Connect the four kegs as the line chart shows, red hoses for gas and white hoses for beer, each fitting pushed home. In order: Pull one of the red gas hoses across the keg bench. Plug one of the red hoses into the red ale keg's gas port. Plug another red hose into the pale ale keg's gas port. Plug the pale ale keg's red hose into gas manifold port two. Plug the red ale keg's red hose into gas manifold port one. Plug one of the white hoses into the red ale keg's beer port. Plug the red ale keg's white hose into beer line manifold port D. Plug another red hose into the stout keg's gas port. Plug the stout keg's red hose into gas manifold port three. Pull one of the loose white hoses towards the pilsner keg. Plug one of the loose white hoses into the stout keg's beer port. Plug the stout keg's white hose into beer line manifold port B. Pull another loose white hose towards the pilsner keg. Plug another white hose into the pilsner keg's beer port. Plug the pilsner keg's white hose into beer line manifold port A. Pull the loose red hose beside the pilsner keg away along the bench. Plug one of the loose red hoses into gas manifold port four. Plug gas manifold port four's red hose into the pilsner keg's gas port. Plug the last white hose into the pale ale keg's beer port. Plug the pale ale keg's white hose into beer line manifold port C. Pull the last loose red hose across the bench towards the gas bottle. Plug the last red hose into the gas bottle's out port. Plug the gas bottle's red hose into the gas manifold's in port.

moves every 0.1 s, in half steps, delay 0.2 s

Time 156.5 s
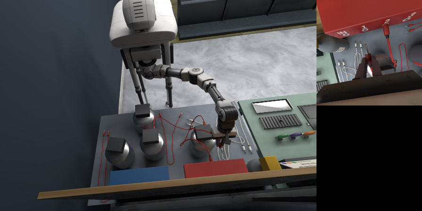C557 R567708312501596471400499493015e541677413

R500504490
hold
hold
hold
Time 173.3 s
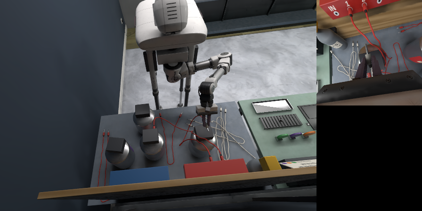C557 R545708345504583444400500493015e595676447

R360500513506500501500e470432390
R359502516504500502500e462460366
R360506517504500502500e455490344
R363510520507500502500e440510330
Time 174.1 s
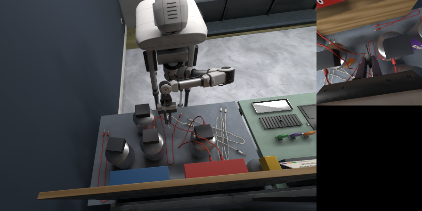C557 R489711353504587451400500492015e574664392

R402576573514500502500
R413580570514500502500
R430582547514500502500
R448578517512500503500
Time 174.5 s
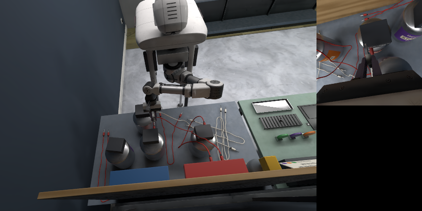C557 R468724366504591458400500491015e552664372

R472558489
R489534476e495516494
R498512481501500502500
R501502492
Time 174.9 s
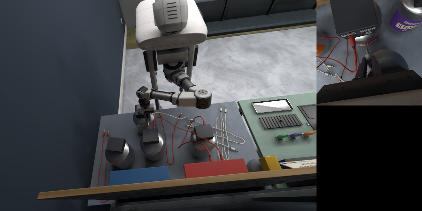C557 R459738369503593464400500492015e543669365

hold
hold
hold
hold
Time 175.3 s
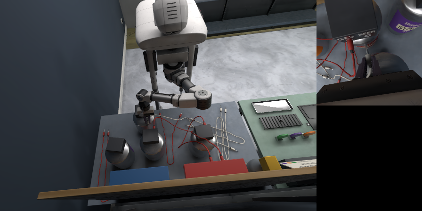C557 R459738367503593464400500492015e544669366

hold
R494498495
R487496490
R488496487
R493498488
R498498487
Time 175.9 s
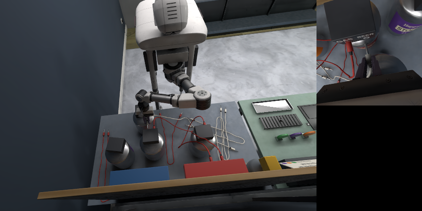C557 R457738365503593464400500492015e543669365

R499498486
R500500487
R500500487499500498500
R501500492
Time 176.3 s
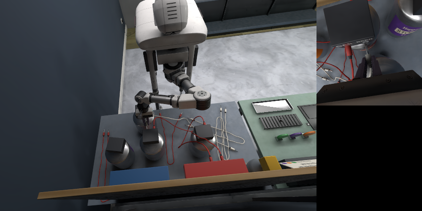C557 R457738363503593464400500492015e543670365

hold
hold
R498500497
hold
R496500495
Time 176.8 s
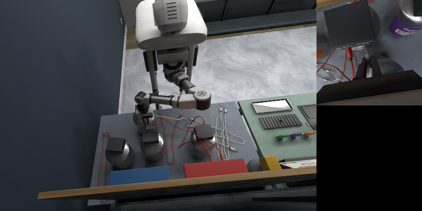C557 R457738362503593464400500492015e543670365

R498500494
hold
R499498496
hold
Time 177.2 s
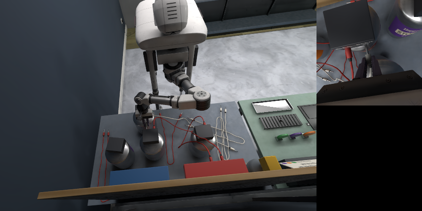C557 R457738361504593465400501491015e543670365

hold
R500498493
R499500486
R501500474
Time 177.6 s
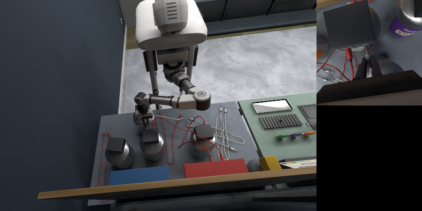C557 R457738361503593465400500492015e543670365

R502498466
R502498463
R501500472e505496504
hold
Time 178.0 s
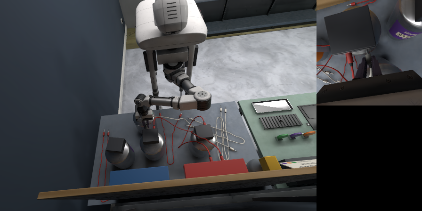C557 R457738357503594466400501492015e544671365

R501500492
hold
hold
hold
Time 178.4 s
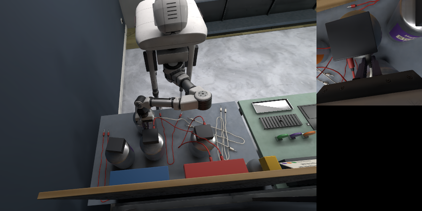C557 R457738355503593465400500492015e545670365

R501500494
R501500492
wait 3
R501500494498498501516
hold
hold
R501500494499500498500
hold
